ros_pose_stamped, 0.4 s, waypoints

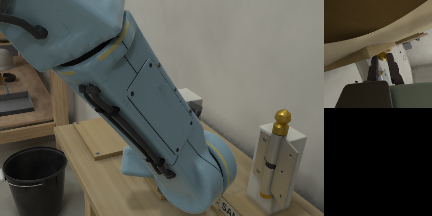R 592 -71 17, 23 82 -53, -91 37 17, 19. Camera 332 -520 371, 44 79 -43, 88 -47 5
pose: {position: {x: 0.5917, y: -0.0711, z: 0.0175}, orientation: {x: -0.455, y: 0.747, z: 0.331, w: 0.355}}
gripper: {position: 0.0187}

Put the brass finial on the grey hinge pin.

pose: {position: {x: 0.5790, y: -0.1196, z: 0.1064}, orientation: {x: -0.593, y: 0.670, z: 0.222, w: 0.388}}
gripper: {position: 0.0005}
